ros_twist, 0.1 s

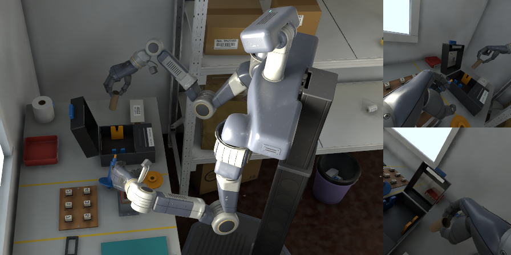R 614 -92 189, 16 20 -97, 75 61 25, 22, tips 15 29 124, 24 66 125, 6 66 125, -10 43 56, -22 42 51. L 426 207 149, 4 -81 -58, -100 -1 -6, 42, tips 14 -18 125, 21 -75 126, 4 -75 125, -13 -76 121, -28 -78 109. Base. Camera -45 1233 1549, 17 -67 -72, -95 -32 7

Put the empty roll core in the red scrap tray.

right_twist: {linear: {x: 0.001, y: 0.004, z: 0.001}, angular: {x: 0.00, y: 0.00, z: 0.00}}
right_gripper: {position: 0.008}
right_thumb: {thumb_x: 0.000, thumb_y: 0.000, thumb_z: 0.000}
right_index: {index_x: 0.000, index_y: 0.000, index_z: 0.000}
right_middle: {middle_x: 0.000, middle_y: 0.000, middle_z: 0.000}
right_ring: {ring_x: 0.000, ring_y: 0.000, ring_z: 0.000}
right_little: {little_x: 0.000, little_y: 0.000, little_z: 0.000}
left_twist: {linear: {x: 0.000, y: 0.000, z: 0.000}, angular: {x: 0.00, y: 0.00, z: 0.00}}
left_gripper: {position: 0.042}
left_thumb: {thumb_x: 0.000, thumb_y: 0.000, thumb_z: 0.000}
left_index: {index_x: 0.000, index_y: 0.000, index_z: 0.000}
left_middle: {middle_x: 0.000, middle_y: 0.000, middle_z: 0.000}
left_ring: {ring_x: 0.000, ring_y: 0.000, ring_z: 0.000}
left_little: {little_x: 0.000, little_y: 0.000, little_z: 0.000}
cmd_vel: {linear: {x: 0.226, y: 0.066}, angular: {z: -0.01}}
